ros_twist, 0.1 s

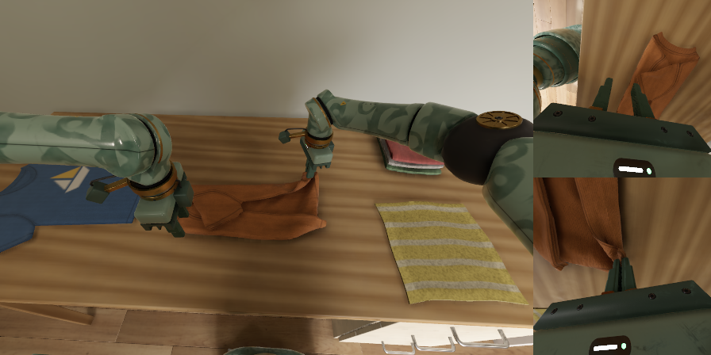R 591 -100 860, -1 1 -100, 97 26 -1, 3. L 359 191 952, -1 0 -100, 100 10 -1, 34. Base. Head 3 50. Camera 148 4 1358, 64 3 -77, 5 -100 0

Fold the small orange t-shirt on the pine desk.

right_twist: {linear: {x: 0.000, y: 0.000, z: 0.000}, angular: {x: 0.00, y: 0.00, z: 0.00}}
right_gripper: {position: 0.003}
left_twist: {linear: {x: 0.000, y: 0.000, z: 0.000}, angular: {x: 0.00, y: 0.00, z: 0.00}}
left_gripper: {position: 0.034}
cmd_vel: {linear: {x: 0.000, y: 0.000}, angular: {z: 0.00}}
head: {pan: 0.00, tilt: 0.00}
